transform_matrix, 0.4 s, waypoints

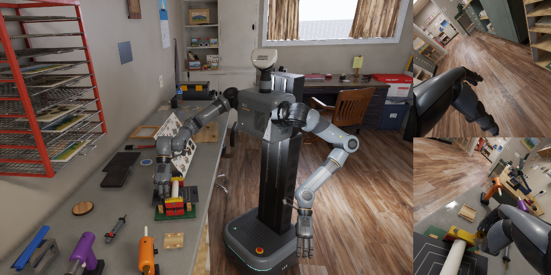R 682 36 881, 0 0 -100, 65 76 0, 16, tips 17 29 123, 25 63 125, 6 61 124, -14 43 56. L 240 436 634, 0 0 -100, -71 -70 0, 96, tips 17 13 122, 29 -106 123, 6 -107 125, -18 -107 121. Base. Camera 1055 927 1568, -51 -76 -41, -82 57 -4
right matrix: -0.758 0.653 0.002 0.682 0.653 0.758 0.004 0.036 0.001 0.004 -1.000 0.881; gripper: 0.016; thumb: 0.017 0.029 0.123; index: 0.025 0.063 0.125; middle: 0.006 0.061 0.124; ring: -0.014 0.043 0.056
left matrix: 0.703 -0.711 -0.002 0.240 -0.711 -0.703 -0.005 0.436 0.002 0.005 -1.000 0.634; gripper: 0.096; thumb: 0.017 0.013 0.122; index: 0.029 -0.106 0.123; middle: 0.006 -0.107 0.125; ring: -0.018 -0.107 0.121
base: 0.000 0.000 0.000

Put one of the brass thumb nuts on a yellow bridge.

right matrix: -0.758 0.653 0.002 0.682 0.653 0.758 0.004 0.037 0.001 0.004 -1.000 0.874; gripper: 0.002; thumb: 0.021 0.056 0.113; index: 0.024 0.048 0.119; middle: 0.006 0.048 0.118; ring: -0.013 0.042 0.057
left matrix: 0.703 -0.711 -0.002 0.240 -0.711 -0.703 -0.004 0.435 0.002 0.004 -1.000 0.634
